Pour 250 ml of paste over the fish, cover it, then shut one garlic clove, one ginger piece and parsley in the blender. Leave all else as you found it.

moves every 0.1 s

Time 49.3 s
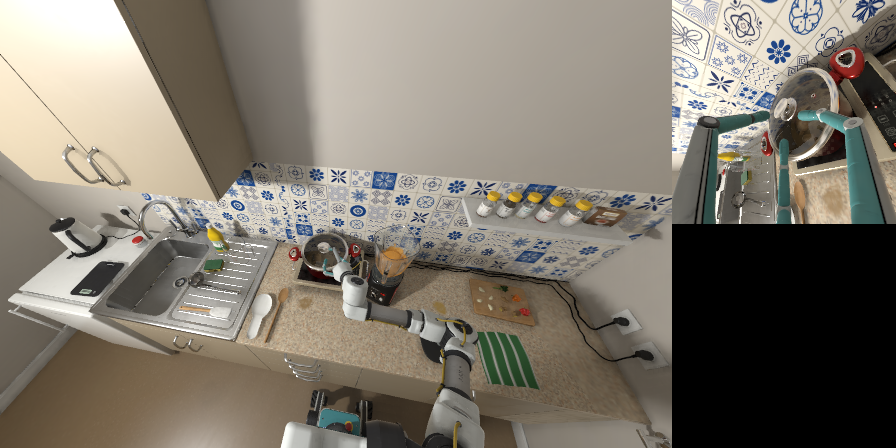C547 R493717401469547583516588456050t500469699i527516700m473516700e598699308

R492508515
R487515527m496502500
R484519535i501501500
R482521540
R482520539501500499500
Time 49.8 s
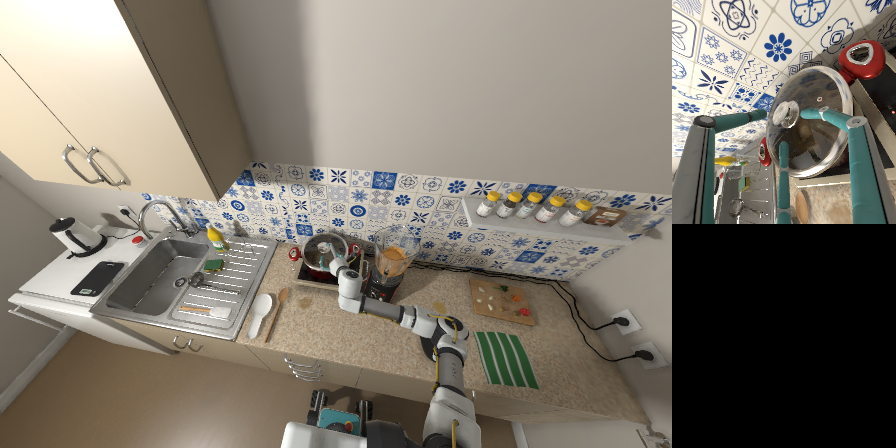C547 R489723412469547582516588456060t500464699i531518700m469518700e591700311

R484516535
R487511530
R489506525
R491503521
R494501513
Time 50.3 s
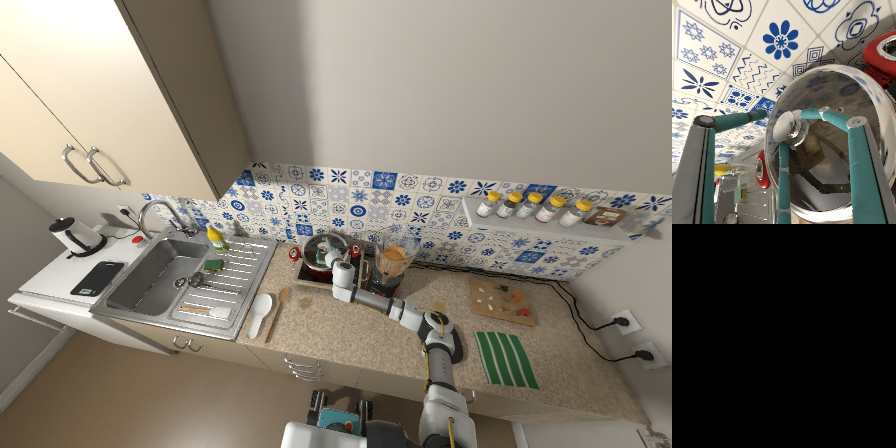C547 R485727424470547583517588456060t500464699i531518700m468518700e582700314

hold
hold
hold
hold
hold
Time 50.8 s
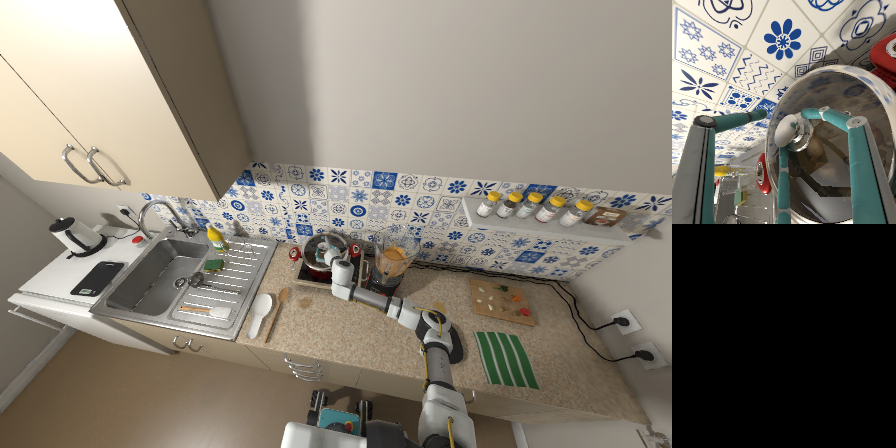C547 R484727426470547583516588456060t500464699i531518700m468518700e581700314

R499502499t500505500i495497500m505497500
R499503499t500511500i490494500m510495500
R499504499t500511500i489494500m511494500
R499503499t500511500i489495500m511495500
Rt500500499i497500499m504500499
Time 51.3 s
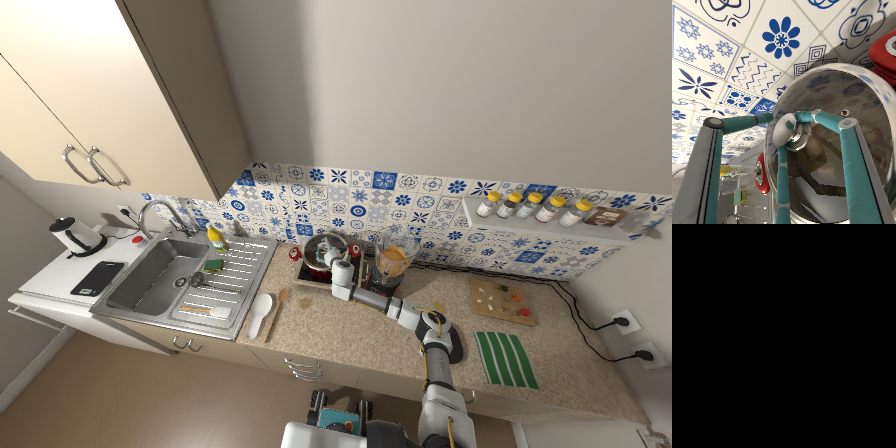C547 R484729426469547583517588456036t500477699i521510700m476511700e581701315

R500499500t500502498i493498497m510497496
R499491499t500506497i487495494m516494494
R499481497t500509497i486494495m517494494
R497469490500498500500m516494495
R495462479500495500500t500501500
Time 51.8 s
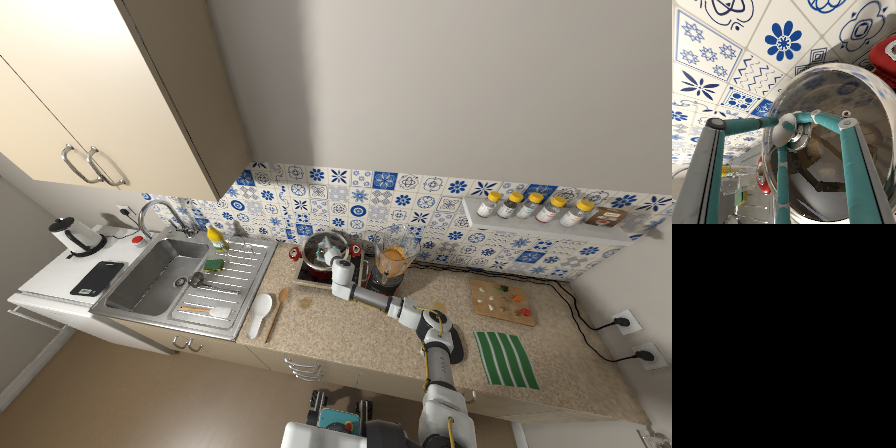C547 R485725425470547583517588456028t500485695i520510698m478510698e582698314

R491467462500490500500i487494496
R488476447500486500500
R486487436500482500500
R485493430500480500500e535499482
R485497428500480500500
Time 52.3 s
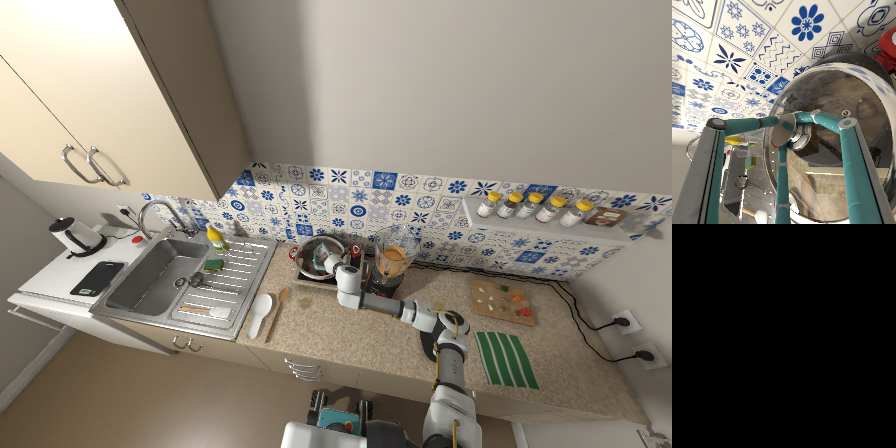C547 R480717405455547576524588460029t500484696i520510698m478510698e593694311

R484498428500479500500
R484499428500479500500
R483498429500479500500
R483499428500480500500
R483502430499480500500
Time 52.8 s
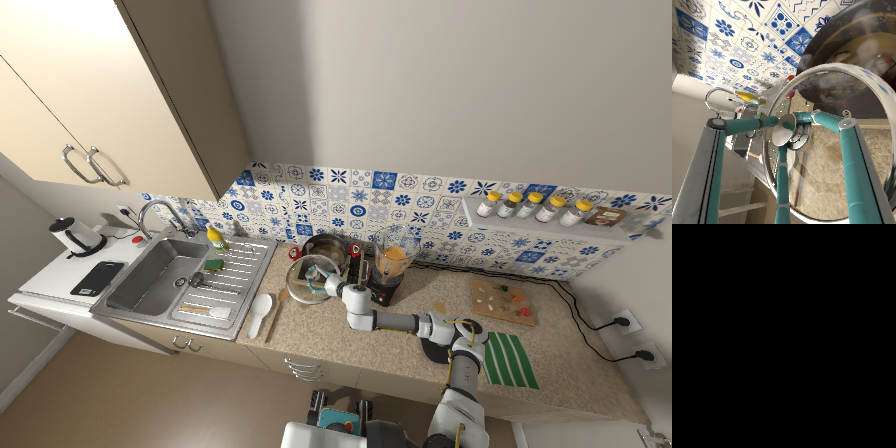C547 R472716376435547561535589469029t500484696i520510698m478510698e604693304

R484513434499481500500
R486527442500483500500
R490545458500488500500e509527478
R494559474500492500500e503537475
R497567488
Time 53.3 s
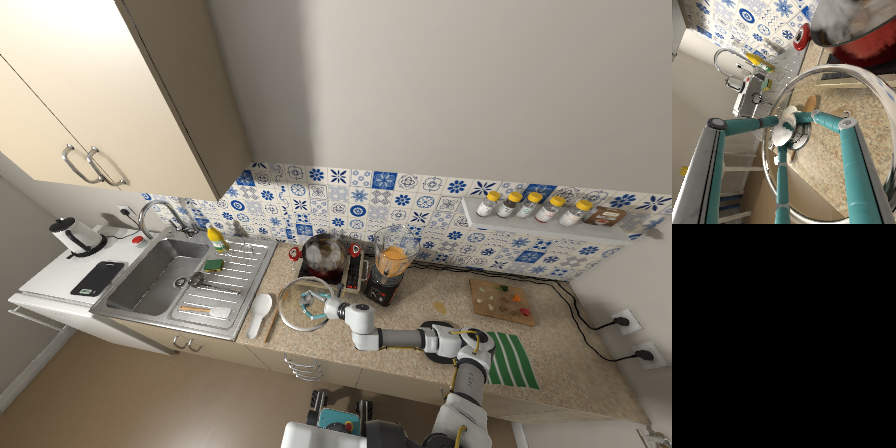C547 R466727355424547546540588476029t500484696i520510698m478510698e608700299

R498571494
R498571497
R499568498
R499558498
R500547498
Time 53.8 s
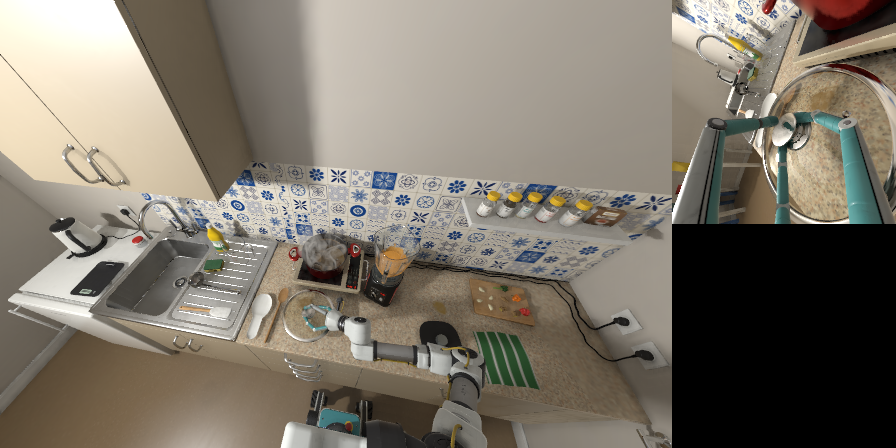C547 R466758353423547544541588477029t500484696i520510698m478510698e605717289

R499536498
R499528499
R499523499
R499519499
R499513499
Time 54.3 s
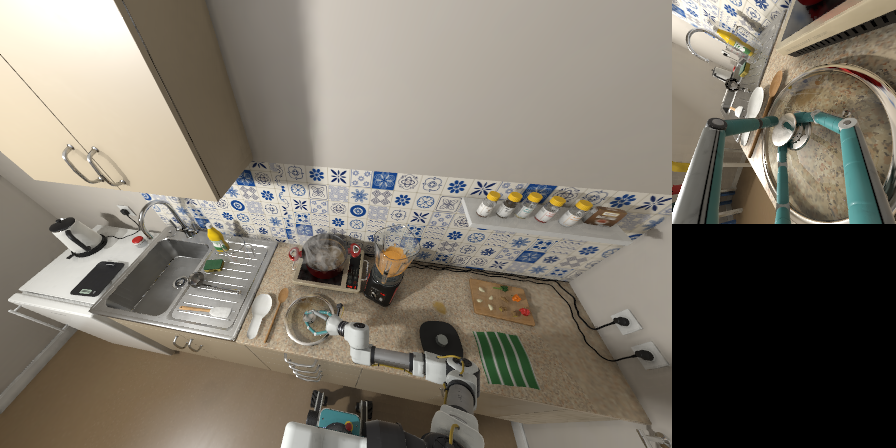C547 R466771353423547544541588477029t500484696i520510698m478510698e602723284

hold
hold
hold
hold
hold
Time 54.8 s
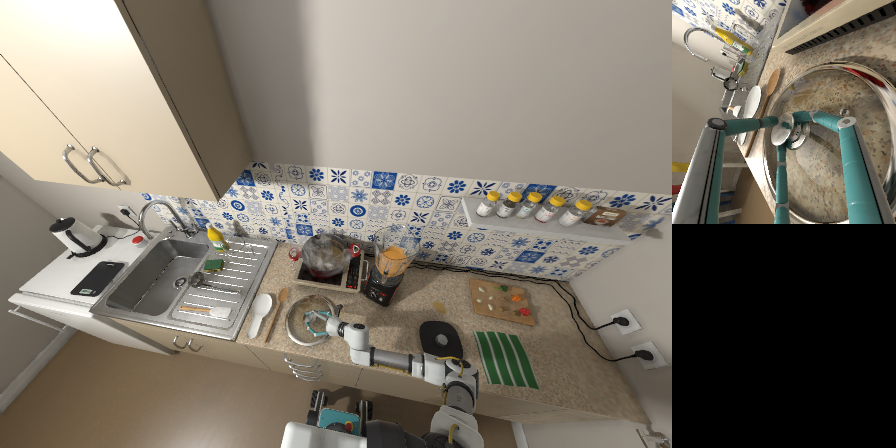C547 R466773353423547544541588477027t500484696i520507698m478508698e602724284

hold
hold
hold
hold
R499499499
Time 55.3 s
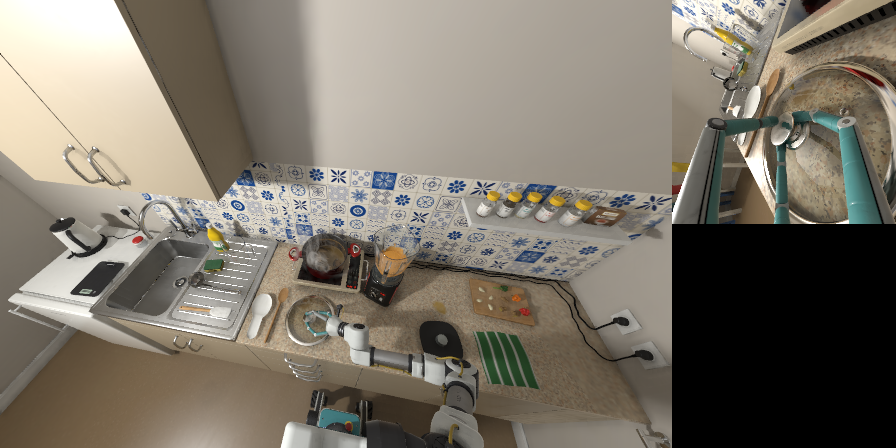C547 R466773354423547544541588477027t500484696i520507698m478508698e602724284

Re501502497
hold
hold
hold
hold
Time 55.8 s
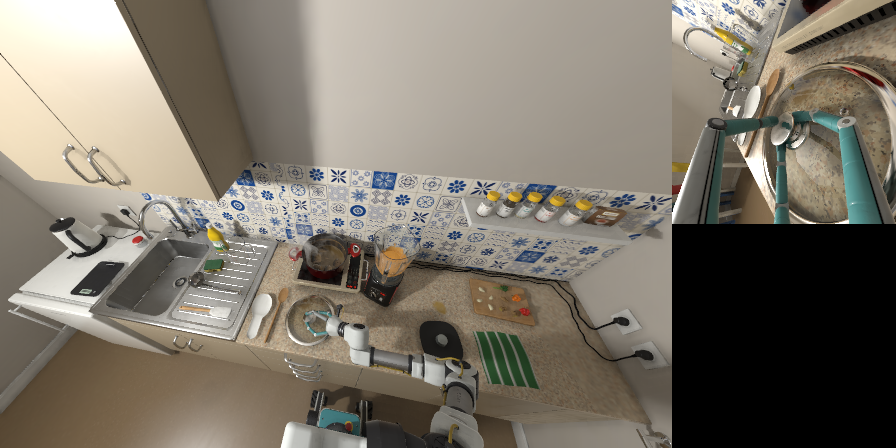C547 R466773354423547544541588477027t500484696i520507698m478507698e602725283

hold
hold
hold
hold
hold
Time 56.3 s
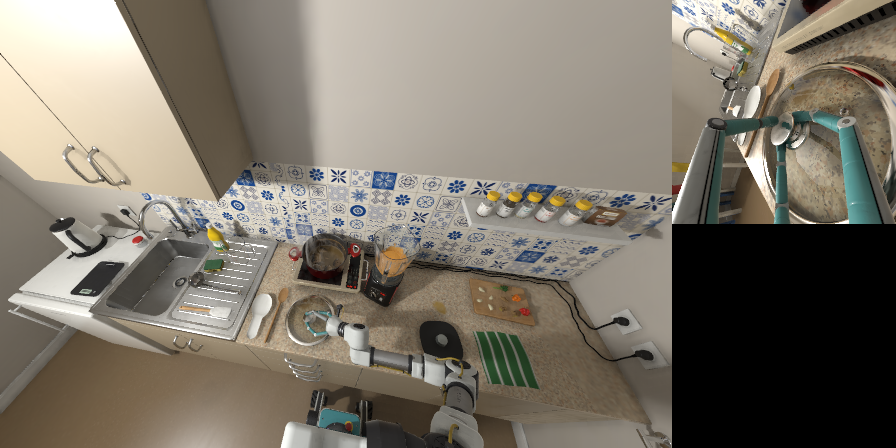C547 R466773353423547544541588477027t500484696i520507698m478507698e602725283

hold
hold
hold
hold
hold
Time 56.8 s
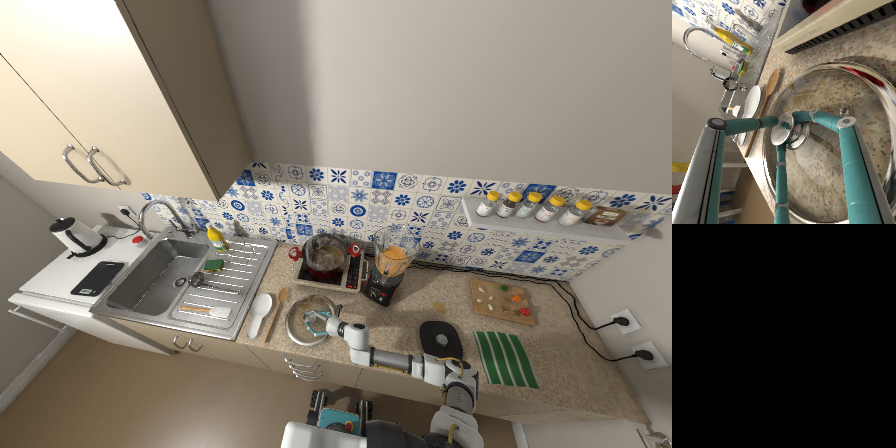C547 R466773353423547544541588477027t500484696i520507698m478507698e602725283

hold
hold
hold
hold
hold
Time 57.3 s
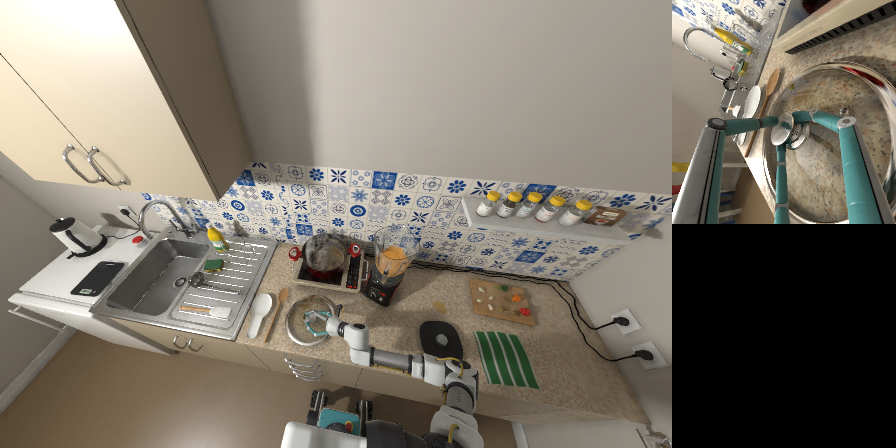C547 R466773353423547544541588477027t500484696i520507698m478507698e602725283

hold
hold
hold
hold
hold
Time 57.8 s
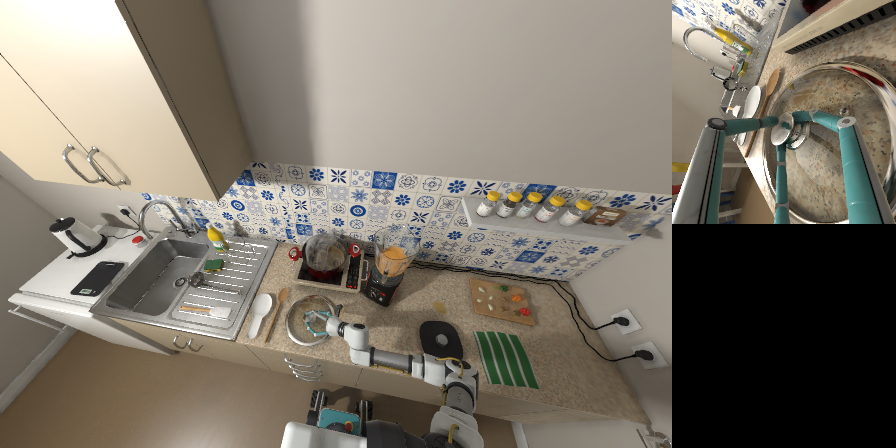C547 R466773353423547544541588477027t500484696i520507698m478507698e602725283

hold
hold
hold
hold
hold
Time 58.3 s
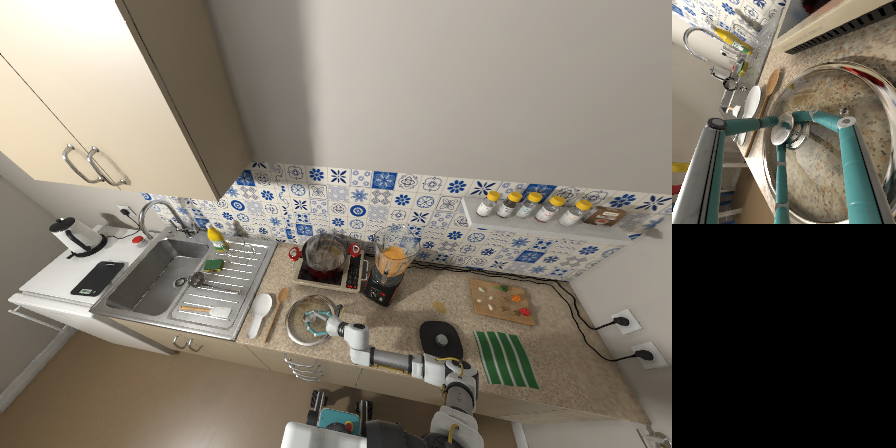C547 R466773353423547544541588477027t500484696i520507698m478507698e602725283

hold
hold
hold
hold
hold
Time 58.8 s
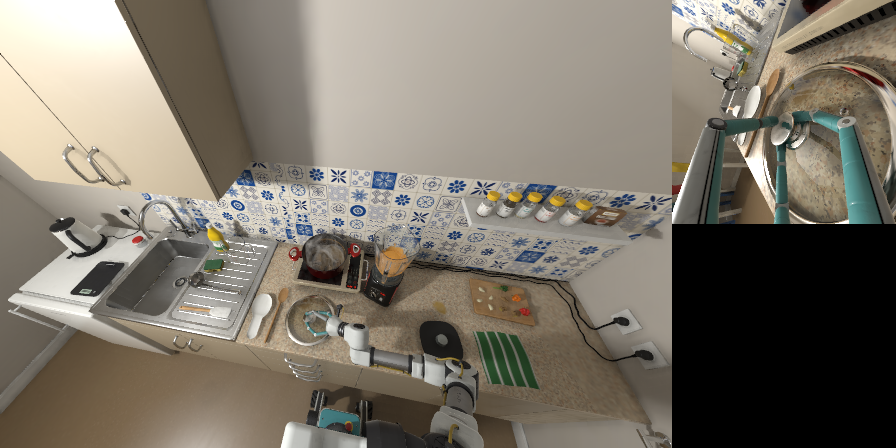C547 R466773353423547544541588477027t500484696i520507698m478507698e602725283

hold
hold
hold
hold
hold
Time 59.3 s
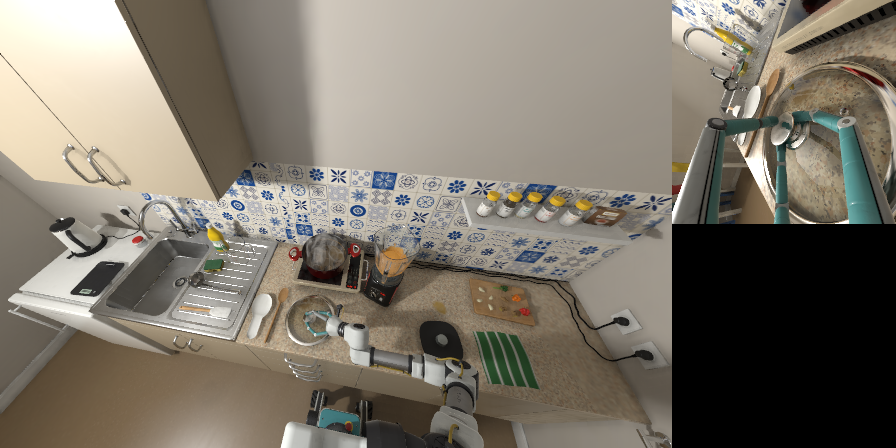C547 R466773353423547544541588477027t500484696i520507698m478507698e602725283

hold
hold
hold
hold
hold
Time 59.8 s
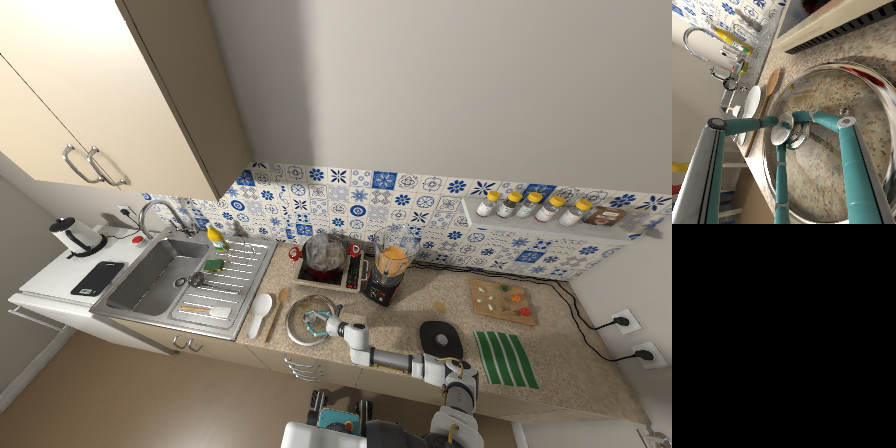C547 R466773353423547544541588477027t500484696i520507698m478507698e602725283

hold
hold
hold
hold
hold
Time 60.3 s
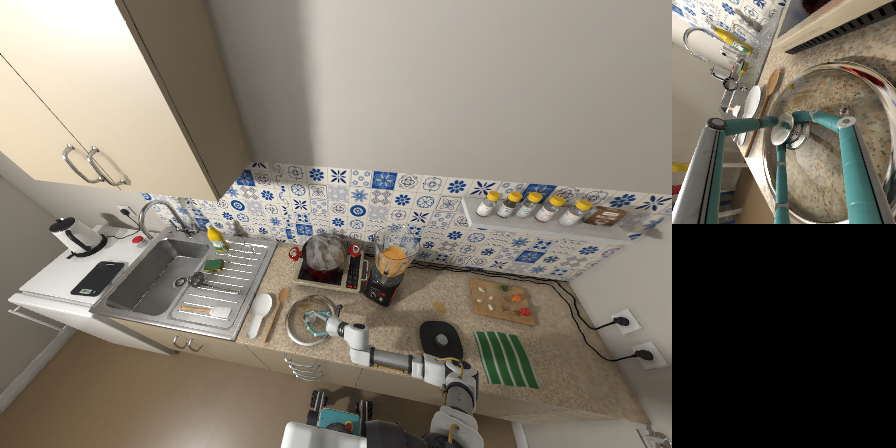C547 R466773353423547544541588477027t500484696i520507698m478507698e602725283

hold
hold
hold
hold
hold
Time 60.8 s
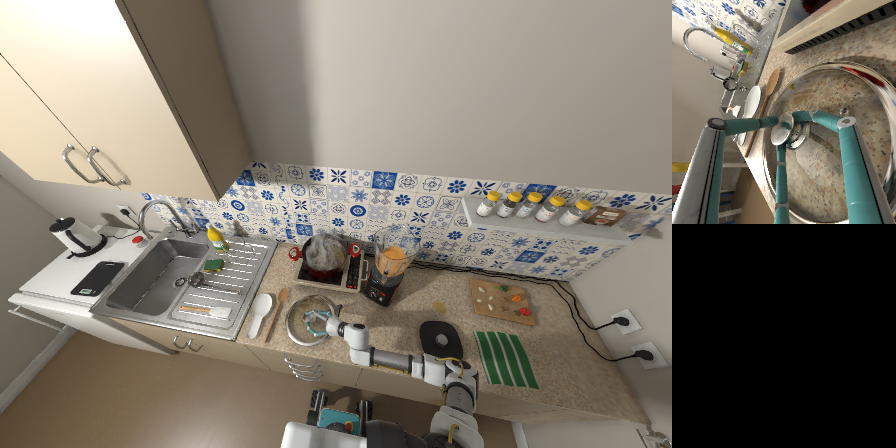C547 R466773353423547544541588477027t500484696i520507698m478507698e602725283

hold
hold
hold
hold
hold
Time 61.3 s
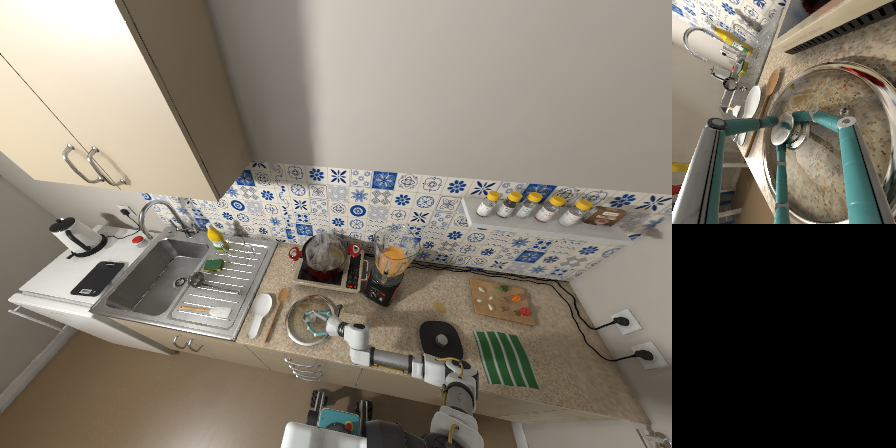C547 R466773353423547544541588477027t500484696i520507698m478507698e602725283

hold
hold
hold
hold
hold
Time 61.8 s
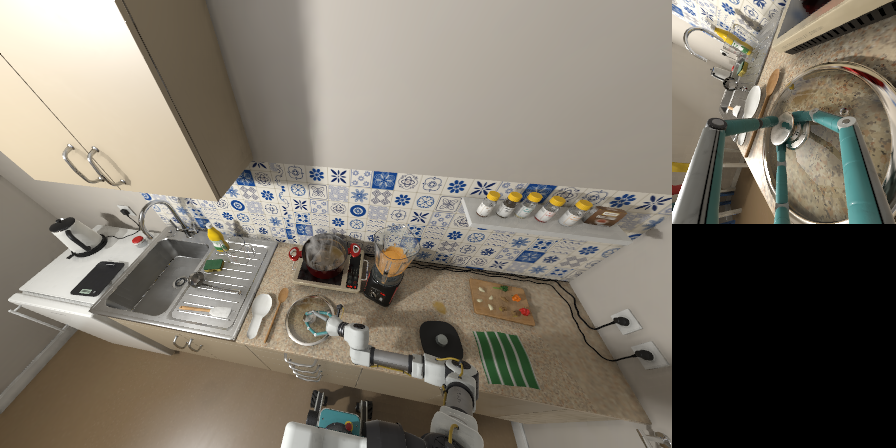C547 R466773353423547544541588477027t500484696i520507698m478507698e602725283

hold
hold
hold
hold
hold
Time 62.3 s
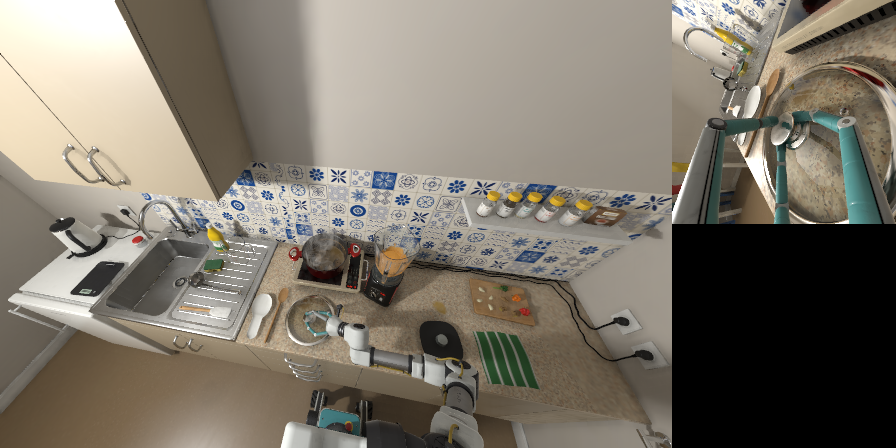C547 R466773353423547544541588477027t500484696i520507698m478507698e602725283

R499497499t500499500i489498497m512498497
R499495499t500493502i496503499m505502499
Rt500486503i505508501m497507501
R499495499t500486503i507508502m494507502
R500497499i508507501m493506501
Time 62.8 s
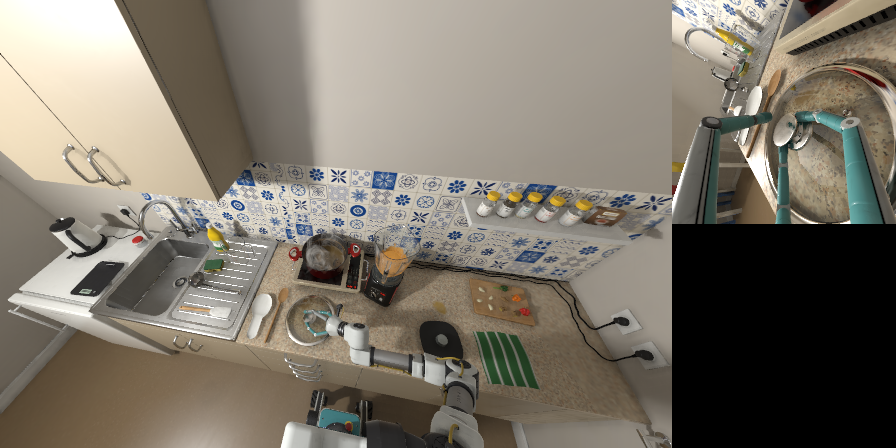C547 R466771353423547544541588477043t500471699i524513699m476513699e602724284

R501498498i506506501m494505501
R508496495i504505500m496504500
R515492490i503504501
R523479488498502498500m499502500
R525464489496504496500i499500500m501499500
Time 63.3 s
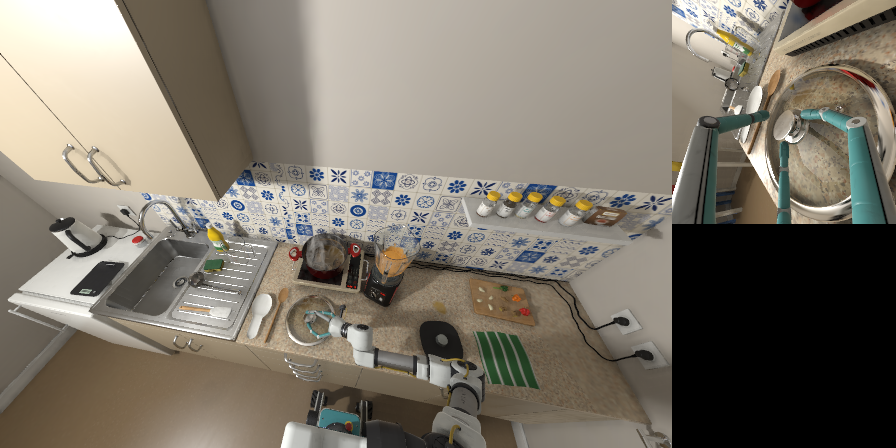C547 R470769351424547544541588477056t500468700i531519700m470518699e607722282

R522447494494507494500i497498500m502498500e525459516
R517436499492508492500e519451527
R514429502491510491500
R513426503490510489500
R513426503490511489500
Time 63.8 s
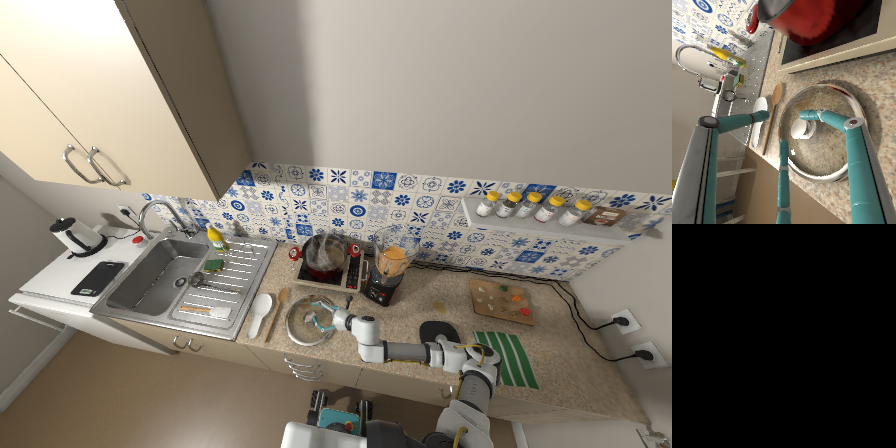C547 R479746351434559547546581463052t500468700i528517700m471516700e613703292

R513425503490511489500
R513425503490511489500
R513425504490511489500
R513425504490511488500
R512425504489511488500
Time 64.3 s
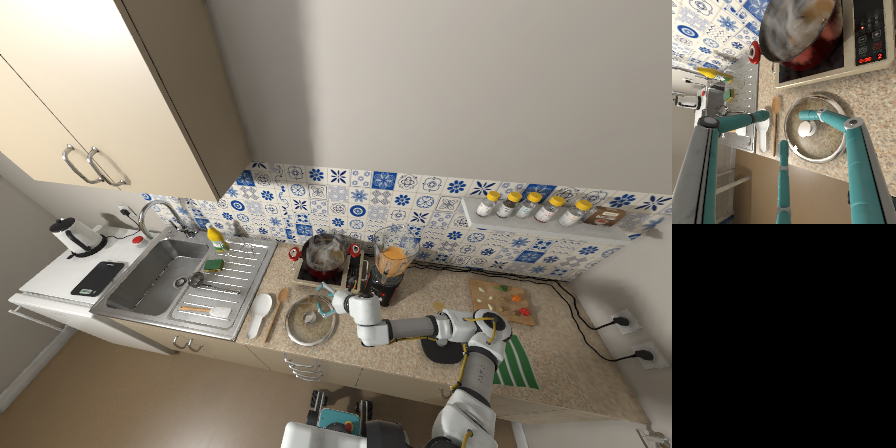C547 R486717354451574547549568445052t500468700i528517700m471516700e610674308

R514425505489511488500
R517427506489511488500
R524431510488512488500
R531436514488513488500
R540445520487514487500
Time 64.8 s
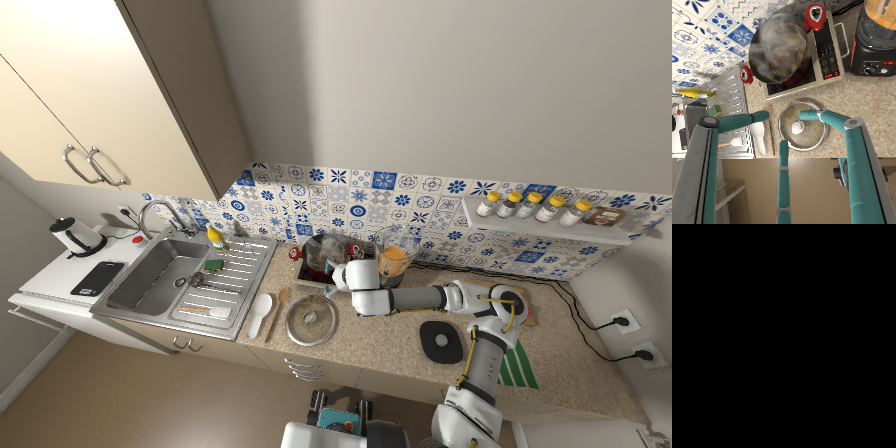C547 R496689357471587541548550428052t500468700i528517700m471516700e605644312

R547455524487514487500
R553468528487513487500
R557480531488513488500
R560490533489512488500
R562498534490512489500
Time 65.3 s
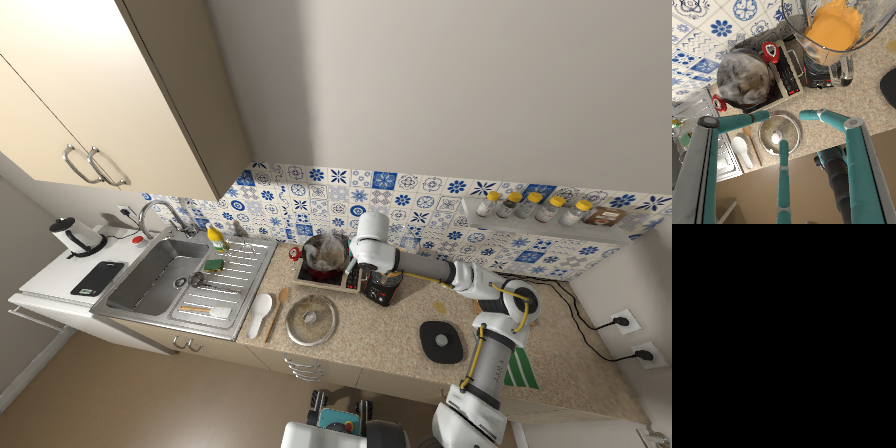C547 R519677368493596528540528413052t500468700i528517700m471516700e603633310

R562502535490511489500
R561504535491511489500e498492498
R557504532492510489500e495486498
R551504528493509490500e494487499
R536507519495507493500e496495501
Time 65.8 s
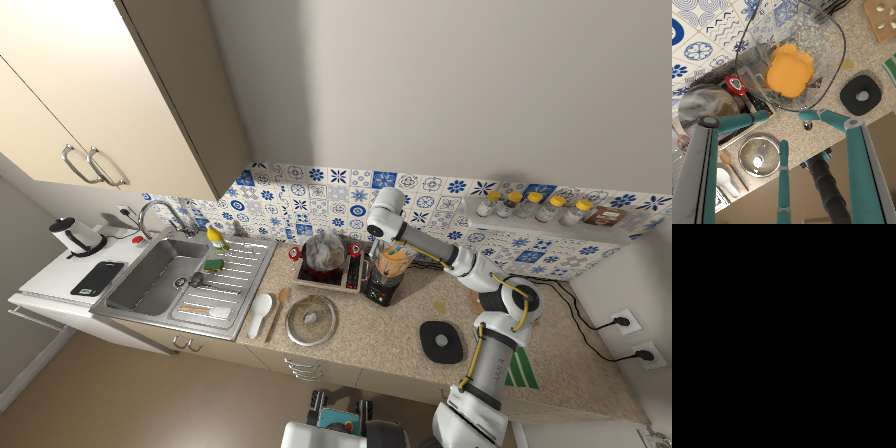C547 R545678380510598514529511405052t500468700i528517700m471516700e601629307

R521510512
R509510505499502498500
R502505501
hold
hold
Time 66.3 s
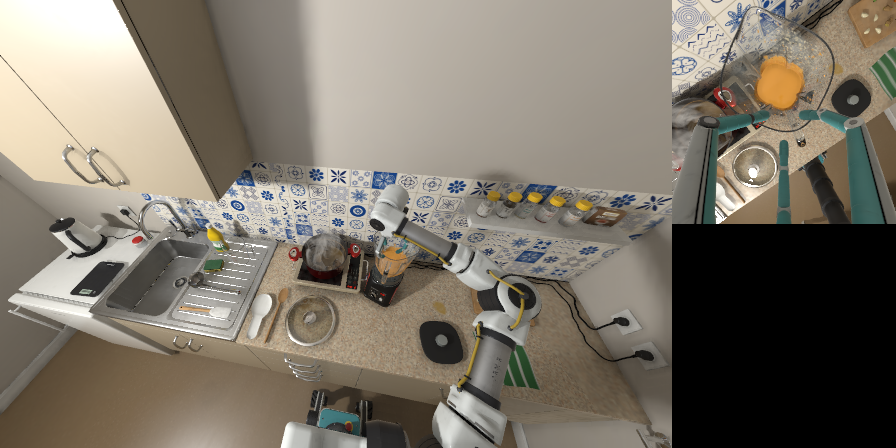C547 R551681383514598511525507404052t500468700i528517700m471516700e601629308

R499506499t500503500i497498500m503499500
R501515500t500505500i495497500m504498500
R502525501500501500500t500505500i495497500m504497500
R503531502t500504500i497497500m504497500
R503540503t500505499i494496498m506497499
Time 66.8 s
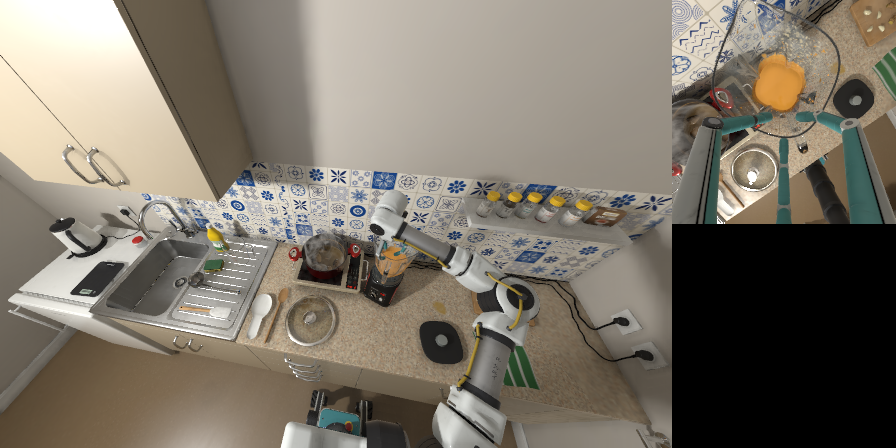C547 R552688384514598511525507403041t500474700i523513700m476513699e602633309

R503548505t500501500i499499500m502499500e508523501
R504554505
R504555506
R504552505i501501500
R502546504
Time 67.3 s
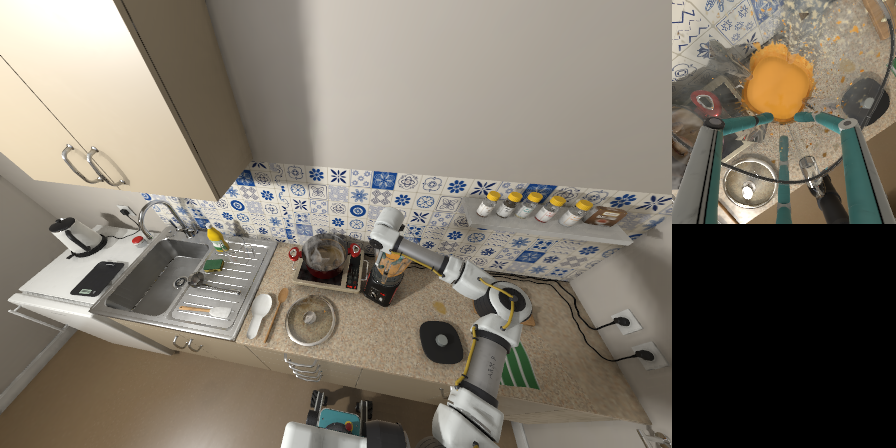C547 R554709386514598510524507403037t500475699i522512700m478513700e604643310

R500536501
R497526498
R497515497
hold
R499502497501500500500
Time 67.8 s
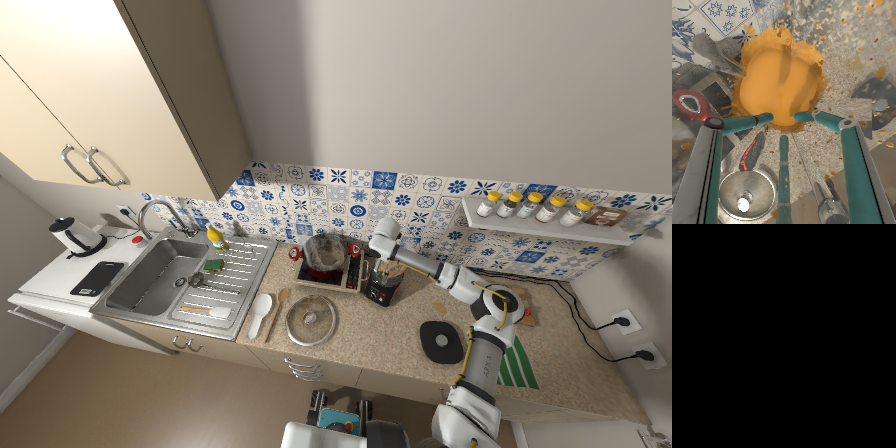C547 R555719386515598510525507403037t500475699i522511700m478513700e605648310

hold
R499499498i500502500
R499499498
R498499497t500505500i495499500m504498500
R497499496
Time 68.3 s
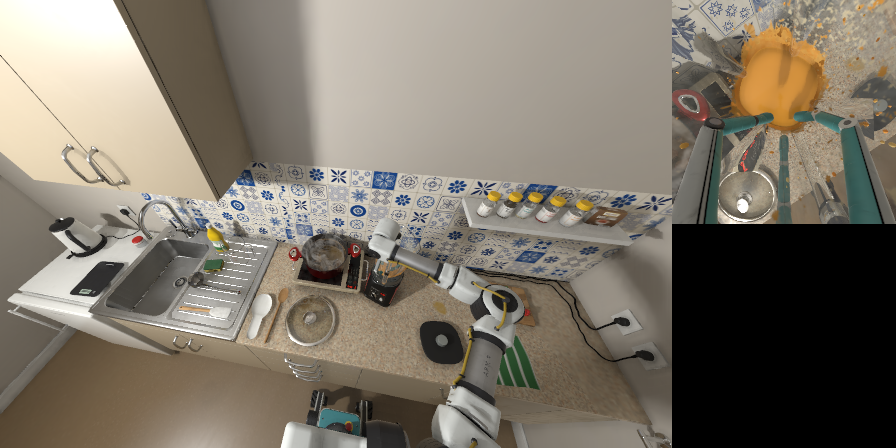C547 R555720386515598511525507403037t500475699i522511700m478513700e605648310

R497499495t500505500i495499500m504498500
Rt500505500i495499500m504497500
Rt500505500i495499500m504497500
Rt500505500i495499500m504497500
R498498498t500505500i495499500m505498500
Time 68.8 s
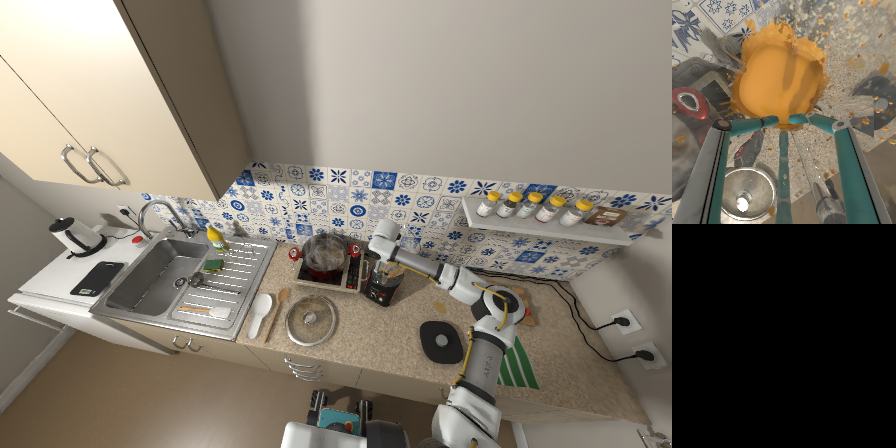C547 R554720385515598511525507403019t500485699i514506699m485508700e605649310

Rt500505500i495499500m501500500
Rt500505500i495499500
Rt500505500i495499500
Rt500505500i495498500
Rt500505500i496498500
